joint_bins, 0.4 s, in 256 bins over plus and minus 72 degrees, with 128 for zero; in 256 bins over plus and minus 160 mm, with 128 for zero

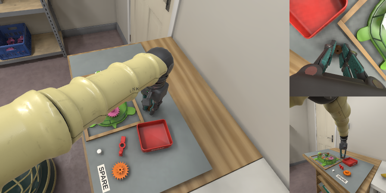R joints 125 29 38 78 -51 -69 4, 890 -277 38, 1 0 -100, -38 92 -1, 21. Torso joints 463. Camera 668 -559 594, 32 49 -81, 88 -48 6

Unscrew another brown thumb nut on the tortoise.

128 128 128 128 128 128 128 72 128
